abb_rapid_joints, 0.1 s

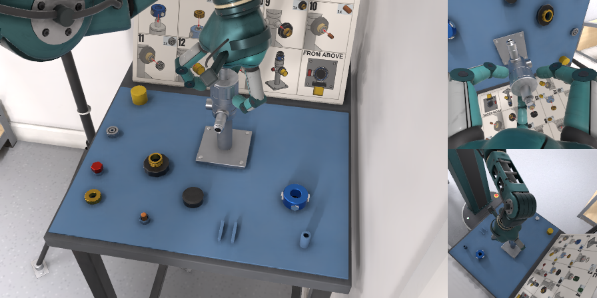R joints 24 46 46 -25 -98 -77, 557 -224 138, 15 20 -97, 61 75 25, 51, tips 0 -34 139, 30 17 139, -29 17 139. Torso joints 829. Base. Camera 14 -358 613, 65 16 -74, 23 -97 -1
MoveAbsJ [24.1,45.8,45.6,-24.7,-98.0,-77.2], vmax, fine, tool0;
g_MoveTo 51.4;
Set_thumb [0.0,-34.0,139.2];
Set_index [29.9,17.3,138.6];
Set_middle [-29.0,16.7,138.7];
Set_torso [829.2];
Set_base [0.0,0.0,0.0];

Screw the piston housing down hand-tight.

MoveAbsJ [24.0,43.9,49.5,-25.1,-88.9,-101.0], vmax, fine, tool0;
g_MoveTo 52.2;
Set_thumb [0.0,-34.8,138.6];
Set_index [30.2,17.1,138.4];
Set_middle [-29.1,16.9,138.7];
